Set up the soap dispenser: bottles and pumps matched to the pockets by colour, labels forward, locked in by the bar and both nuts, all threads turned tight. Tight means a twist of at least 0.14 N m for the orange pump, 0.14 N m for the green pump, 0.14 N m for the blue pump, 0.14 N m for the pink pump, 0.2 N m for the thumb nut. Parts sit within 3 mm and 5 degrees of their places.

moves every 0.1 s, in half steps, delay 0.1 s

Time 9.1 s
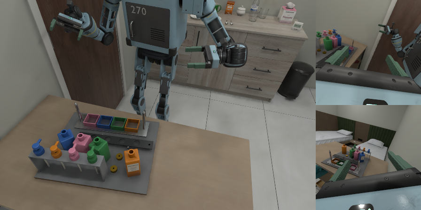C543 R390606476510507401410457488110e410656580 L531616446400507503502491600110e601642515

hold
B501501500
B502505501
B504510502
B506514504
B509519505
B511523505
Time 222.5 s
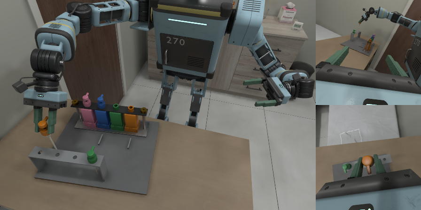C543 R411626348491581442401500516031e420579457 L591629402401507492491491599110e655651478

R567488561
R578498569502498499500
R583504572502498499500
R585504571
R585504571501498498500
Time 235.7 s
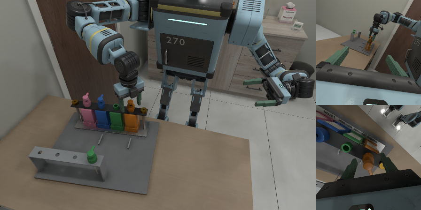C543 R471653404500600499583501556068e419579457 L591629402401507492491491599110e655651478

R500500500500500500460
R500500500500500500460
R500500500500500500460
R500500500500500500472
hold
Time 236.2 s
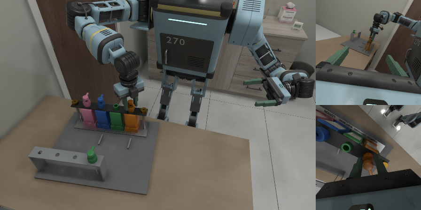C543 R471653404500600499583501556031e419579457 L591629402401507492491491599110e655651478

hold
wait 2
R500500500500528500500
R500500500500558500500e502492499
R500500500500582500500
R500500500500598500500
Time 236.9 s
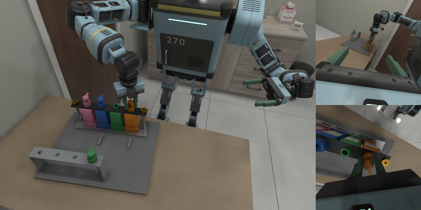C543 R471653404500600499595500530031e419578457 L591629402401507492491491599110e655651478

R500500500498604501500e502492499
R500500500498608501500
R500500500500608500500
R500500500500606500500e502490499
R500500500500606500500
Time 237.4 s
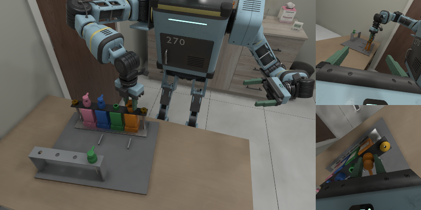C543 R471654404500600499577500436031e420577457 L591629402401507492491491599110e655651478

R500500500500608500500
R498500501498608501500
R498500501500608500500e504488499
R500500500500608500500
R500500500500606500500
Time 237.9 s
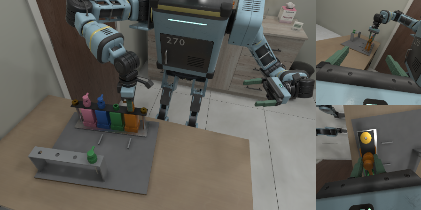C543 R471654404500600499486499401031e420574457 L591629402401507492491491599110e655651478

R500500500500608500500
R498500501500608500500e506488498
R500500500500608500500
R500500500500608500500
R500500500498608501500
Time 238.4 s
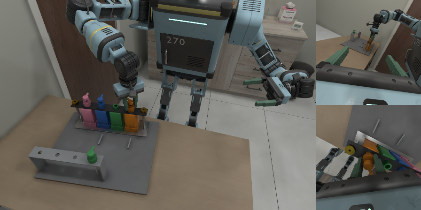C543 R471654404500600499408500460031e421572457 L591629402401507492491491599110e655651478

R500500500498606501500e506486498
R500500500500608500500
R500500500501608502500
R498500501501606502500e509486496
R498502501500606500500
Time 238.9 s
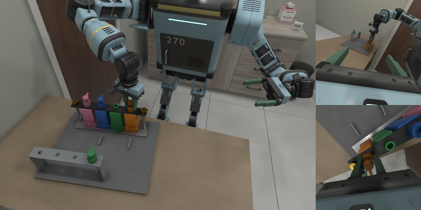C543 R471654404500600499418500557031e423570456 L591629402401507492491491599110e655651478

R498500501500608500500
R500500500500608500500e508486498
R500500500501606502500
R500500500501604502500
R498500501500590500500e510484497
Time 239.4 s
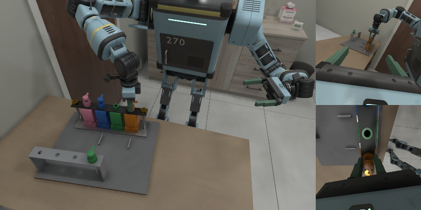C543 R471654404500600499504501600031e424566456 L591629402401507492491491599110e655651478

R498500501500570500500
R500500500500538500500
R500500500500512500500
hold
hold
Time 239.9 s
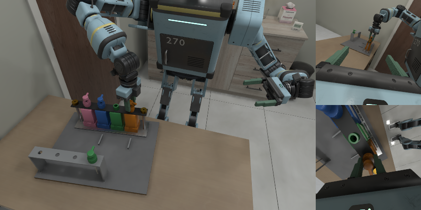C543 R471654404500600499545501589031e426564455 L591629402401507492491491599110e655651478

R500500500500500500537
hold
hold
hold
hold
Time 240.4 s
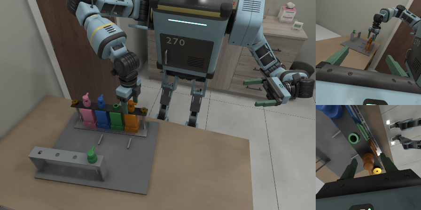C543 R471654404500600499545501589068e426564455 L591629402401507492491491599110e655651478

hold
R500500500500486500500
R500500500500460500500
R500500500500432500500
R500500500501408502500
R500500500501398502500
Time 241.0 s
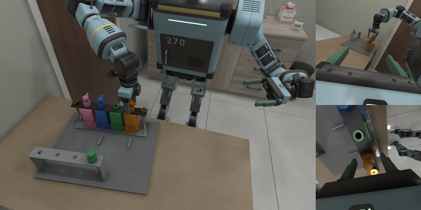C543 R471654404500600499518501598068e425565456 L591629402401507492491491599110e655651478

R500500500500394500500e496508501
R500500500500394500500
R500500500500394500500
R500502500502392499500
R500500500500392500500
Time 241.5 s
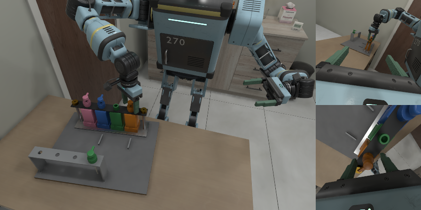C543 R471654404499600499427500569068e423569456 L591629402401507492491491599110e655651478

R500500500500394500500e496508501
R500500500500392500500
R500500500500392500500
R500500500500394500500e498506501
R500500500501394502500
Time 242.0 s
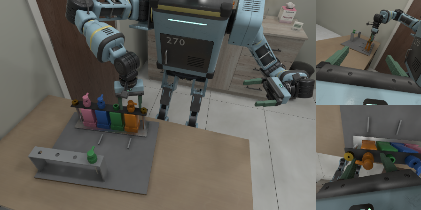C543 R471654404500600499403500474068e421572457 L591629402401507492491491599110e655651478

R500500500501394502500
R501502502502392499500
R500500500502392499500e498506501
R500500500500402500500
R502500499500420500500
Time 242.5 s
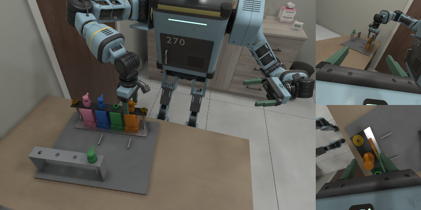C543 R471654404500600499471499404068e421574457 L591629402401507492491491599110e655651478

R500500500500446500500
R499498498500476500500
hold
hold
R500500500500500500460
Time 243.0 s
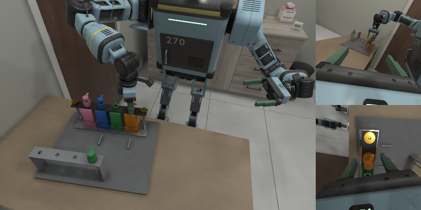C543 R471654404500600499513499401068e420575457 L591629402401507492491491599110e655651478

R500500500500500500460
R500500500500500500460
hold
hold
hold
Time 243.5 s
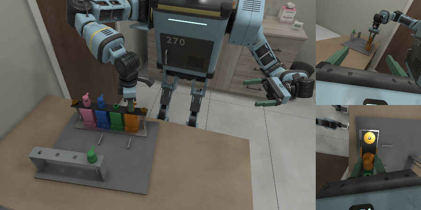C543 R471654404500600499513499401031e420575457 L591629402401507492491491599110e655651478

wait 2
R500500500500528500500
R500500500500558500500
R500502500500582500500e504490499
R500502500498598501500
R500502500498606501500
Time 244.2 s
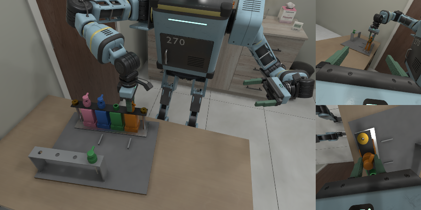C543 R471654404500600500475499403031e421574457 L591629402401507492491491599110e655651478

R500502500498606501500e502490499
R498502501498606501500
R500502500498608501500
R498502501500606500500e506488498
R498502499500608500500
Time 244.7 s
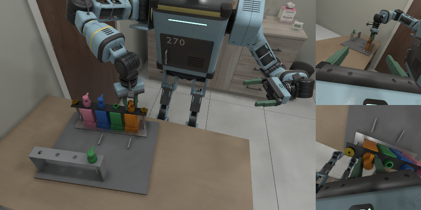C543 R471654404500600499405499469031e421572456 L591629402401507492491491599110e655651478

R500502500500608500500
R500502500499608502500
R498502501501606502500e508484498
R498502501500606500500
R498502501500608500500
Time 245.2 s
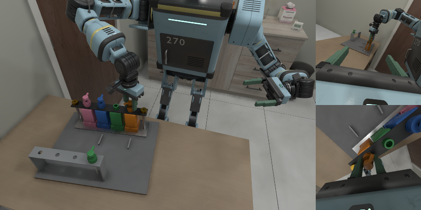C543 R471654404500600499424501565031e423569456 L591629402401507492491491599110e655651478

R500502500501608502500
R498502501501608502500e511484495
R498502501500604500500
R498500501500588500500
R498500501500570500500
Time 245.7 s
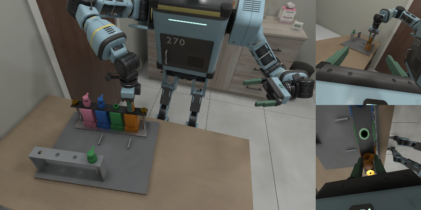C543 R471654404500600499514501599031e425566456 L591629402401507492491491599110e655651478

R500502500500538500500
R500502500501512502500
R500500500501502502500
hold
R498500501500500500537
